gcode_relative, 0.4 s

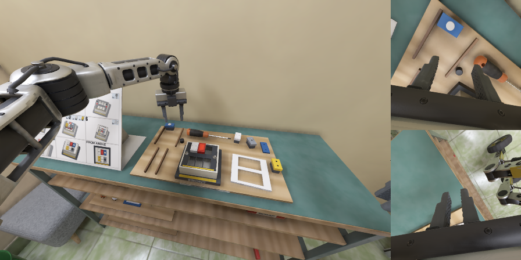R 304 -343 941, 0 0 -100, -94 35 0, 18. L 578 184 906, 0 0 -100, 38 -93 0, 56. Base. Camera 125 14 1207, 78 13 -61, 17 -99 0

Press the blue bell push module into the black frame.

T2 G91 G1 X29.7 Y33.3 Z-21.3 A-0.1 B0.0 C-14.9 S55.7
